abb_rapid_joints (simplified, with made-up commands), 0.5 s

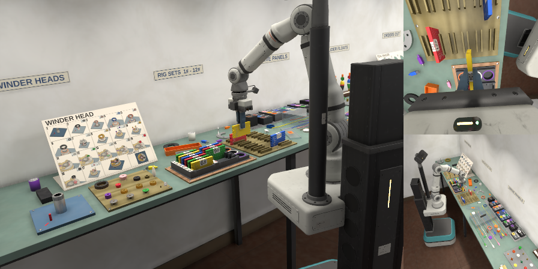R joints -28 7 120 0 53 101, 419 190 122, 0 -1 -100, -95 -30 0, 9. Torso joints 383. Base. Camera -875 728 509, 93 -25 -28, -29 -95 -8
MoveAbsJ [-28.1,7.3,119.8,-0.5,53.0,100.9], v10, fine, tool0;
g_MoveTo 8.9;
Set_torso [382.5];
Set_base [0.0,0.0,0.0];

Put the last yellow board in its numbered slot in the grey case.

MoveAbsJ [-44.9,9.9,116.8,0.0,53.3,117.3], v300, fine, tool0;
g_MoveTo 0.0;
